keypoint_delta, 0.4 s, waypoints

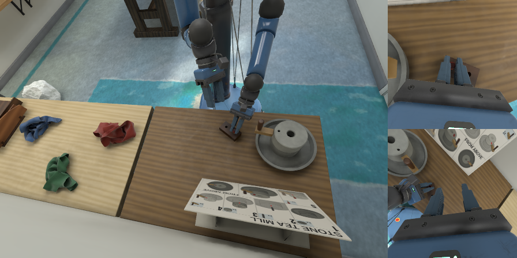R -5 529 393, 13 82 -56, -71 -32 -63, 42. L 72 769 397, -37 73 -57, -84 0 54, 14. Base. Camera 830, -14 87 47, 99 16 0

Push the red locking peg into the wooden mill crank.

L525410518512500492488500507 B500500500
